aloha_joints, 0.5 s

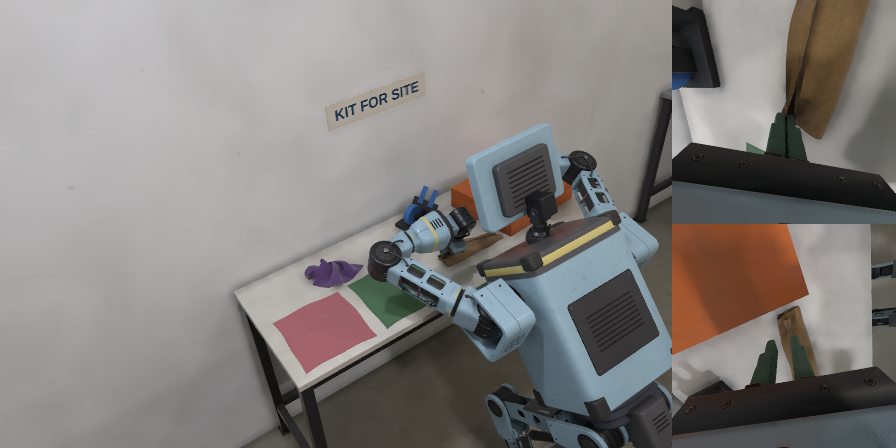R joints 147 33 -83 103 -70 102 -12, 490 -131 96, -1 1 -100, -100 8 1, 19. L joints 146 31 -91 124 -101 89 -2, 495 88 38, 46 -1 -89, -88 9 -46, 2. Torso joints 217. Base. Camera -668 1016 1213, 75 -34 -56, -49 -86 -13
[2.545, 0.544, -1.589, 2.167, -1.755, 1.553, -0.037, 0.01, 2.560, 0.578, -1.457, 1.797, -1.227, 1.783, -0.215, 0.17, 0.217, 0.000, 0.000, 0.000]

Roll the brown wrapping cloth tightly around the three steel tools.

[2.549, 0.550, -1.591, 2.227, -1.791, 1.562, 0.017, 0.00, 2.560, 0.578, -1.457, 1.798, -1.227, 1.783, -0.215, 0.17, 0.217, 0.000, 0.000, 0.000]
